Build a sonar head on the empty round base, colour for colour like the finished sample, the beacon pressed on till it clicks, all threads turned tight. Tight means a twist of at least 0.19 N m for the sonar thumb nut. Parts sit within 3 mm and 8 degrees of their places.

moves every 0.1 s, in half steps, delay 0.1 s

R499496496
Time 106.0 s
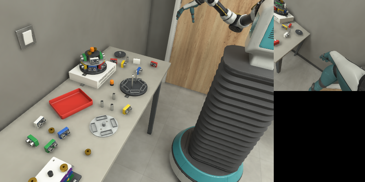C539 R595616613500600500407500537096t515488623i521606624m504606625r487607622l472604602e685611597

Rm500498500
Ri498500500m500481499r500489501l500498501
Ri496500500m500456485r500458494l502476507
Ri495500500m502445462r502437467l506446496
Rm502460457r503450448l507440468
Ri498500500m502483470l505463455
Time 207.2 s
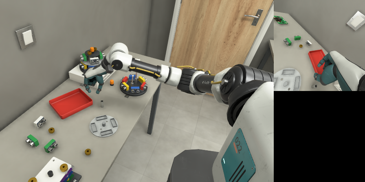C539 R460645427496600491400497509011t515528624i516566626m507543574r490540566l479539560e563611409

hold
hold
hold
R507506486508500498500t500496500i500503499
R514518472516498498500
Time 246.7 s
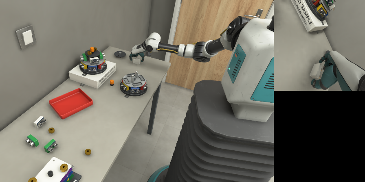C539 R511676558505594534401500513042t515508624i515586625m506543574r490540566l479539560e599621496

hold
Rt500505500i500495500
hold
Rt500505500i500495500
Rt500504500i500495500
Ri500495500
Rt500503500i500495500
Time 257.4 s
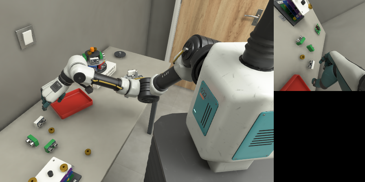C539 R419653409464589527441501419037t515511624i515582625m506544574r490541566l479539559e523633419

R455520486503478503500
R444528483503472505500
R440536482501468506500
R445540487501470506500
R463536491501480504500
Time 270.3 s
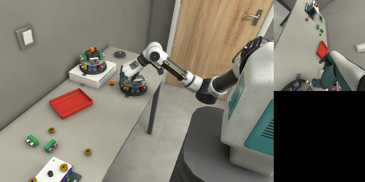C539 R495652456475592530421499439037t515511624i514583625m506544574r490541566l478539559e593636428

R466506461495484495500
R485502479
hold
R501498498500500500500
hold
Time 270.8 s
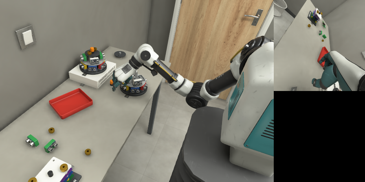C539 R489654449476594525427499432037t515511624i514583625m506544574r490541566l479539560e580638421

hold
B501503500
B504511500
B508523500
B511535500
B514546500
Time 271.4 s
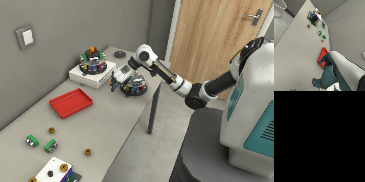C539 R487654446476594524427499431037t515511624i514583625m506544574r490541566l479539560e577638416

B517554500
B519559501
B520560501
B519560500
B518556500
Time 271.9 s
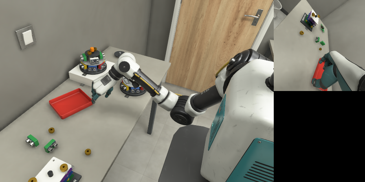C539 R466654421476594525427499431037t515511624i514583625m506544574r490541566l479539560e557638393

B516551500
B514543500
B510532500
B507521500
B503509500
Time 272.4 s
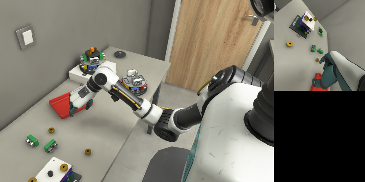C539 R449654400476594525427500431037t515511624i514583625m506544574r490541566l479539560e540637373

hold
hold
hold
hold
R496494491
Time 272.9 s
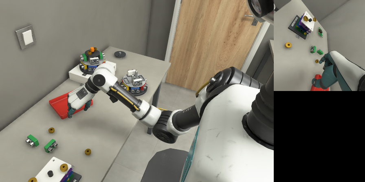C539 R448654400476594524427499431037t515511624i514583625m506544574r490541566l479539560e539637371

hold
hold
hold
R490500486498496499500t500497500i500503500
R476504471497490497500
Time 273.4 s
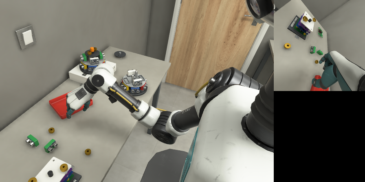C539 R448654399476594525427499431037t515511624i514583625m506544574r490541566l479539560e539637371

R458510455495482495500
R446516441494478491500
R435520427493472487500
R429522421493468487500
R432524424493470489500
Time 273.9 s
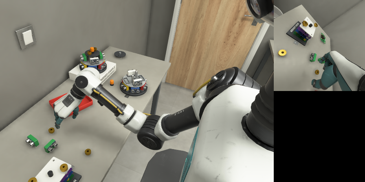C539 R437658387479596516439500421041t515508624i514585625m506544574r490541566l479539560e523635362

R443526436494476491500
R462528456496484493500
R479526474499490496500
R493516489
hold
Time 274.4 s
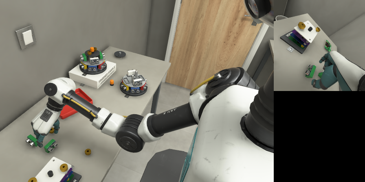C539 R424666373484598508456500410041t515508624i514586625m506544574r490541566l479539560e507627354

hold
hold
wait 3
R503496495
hold
hold
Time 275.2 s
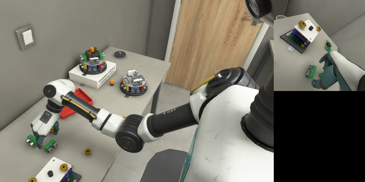C539 R424667373484598508456500410041t515508624i514586625m506544574r490541566l479539560e507627353

hold
R500508502500498500500
R499520504498496500500
R499530504
R499532502
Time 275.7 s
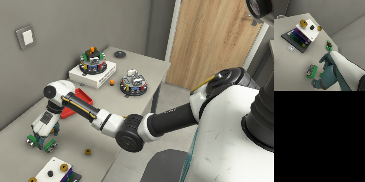C539 R424669373484598507457500410041t515508624i514586625m506544574r490541566l479539560e507627354

R500526498502500500500
R501518498
R501508498
R501500498500500500500
R501496498
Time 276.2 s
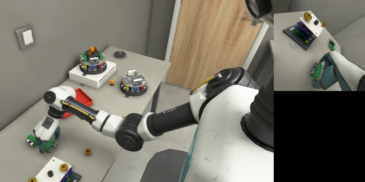C539 R424676373484598507458500409041t515508624i514586625m506544574r490541566l479539560e507627354

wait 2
Rt500505500i500495500
hold
Rt500505500i500495500
Rt500504500i500495500
Ri500495500
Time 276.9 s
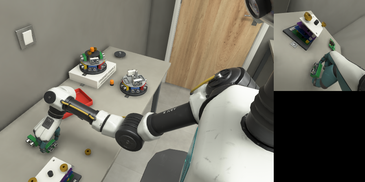C539 R424676373484599507458500409034t515513624i514580625m506544574r490541566l479539560e507627355

Rt500503500i500495500
Rt500504500i500495500
Rt501500500i501499500
Rt501504499i501495499m500500499l500500499
Rt501509499i501491499m500500497r500500497l500500497
Rt501512498i501489498
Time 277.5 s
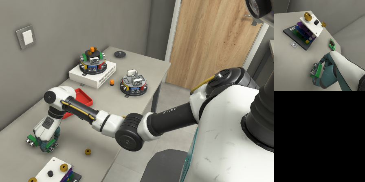C539 R424676373484599507458500409029t515516624i515575625m506544574r490541566l479539559e507627355

Rm500500497r500500497l501500497
R502488500t500512499i501488498m500500497r500500497l501501498
R502472501500502500500m500500497l501501498
R509456512500508500500m500500497r500500497l500500498
R521446528500518500500m500500497l500500498
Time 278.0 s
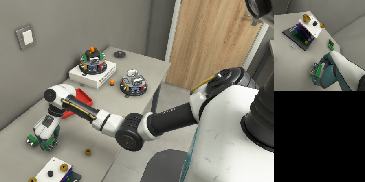C539 R424673374484599507457500410028t515517624i515575625m506544568r490541561l479540555e507627355

R536442547500532500500t501512498m500500497r500501497l500500498
R549442564500542500500
R556446579500550500500m500500497r500501498l500501498
R560454586500554500500
R560460586500556500500m500501498r499501498
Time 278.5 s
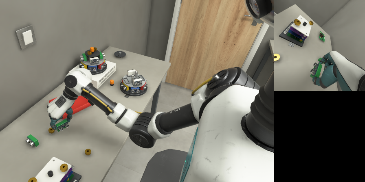C539 R435659390488598512429500430028t515517624i515575625m506544564r490541557l479541552e518632362

R561464588500556500500
R563466590500558500500
R564470592500558500500
R563474590500558500500
R564476593500558500500
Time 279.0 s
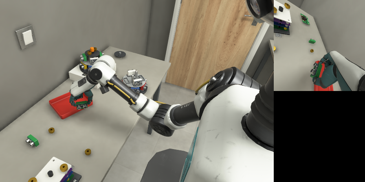C539 R451651414495599516404499474028t515517624i515575625m506545563r490542556l478541551e537634377

R562478592500558500500
R564480593502560500500
R564484592502558500500
R564486592500558500500
R564488592500558500500
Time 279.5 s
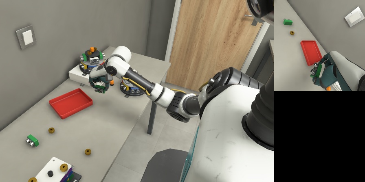C539 R468647439504599516403500525028t515517624i515575625m506545563r490542556l478541551e553628389

R562490594500560500500
R564496593501560498500
R564500593501558498500
R564504592502558500500
R561510590500556500500
